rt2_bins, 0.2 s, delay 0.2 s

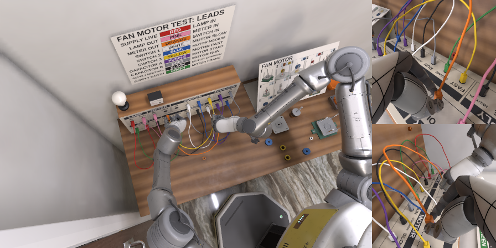R 623 -200 195, 63 -39 -67, 53 85 0, 1, tips 17 38 134, 17 62 136, 7 48 68, -11 46 60. L 797 -63 169, 84 -18 -52, 46 74 50, 1, tips 17 -38 134, 17 -62 135, 7 -49 68, -11 -46 60. Base. Camera 480 174 1187, 22 -25 -94, -77 -64 -1

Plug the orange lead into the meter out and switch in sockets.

0 128 128 128 128 128 128 255 128 128 128 128 128 128 128 128 128 128 128 128 131 126 128 128 128 128 255 128 128 128 128 128 128 128 128 128 128 128 128 128 128 128
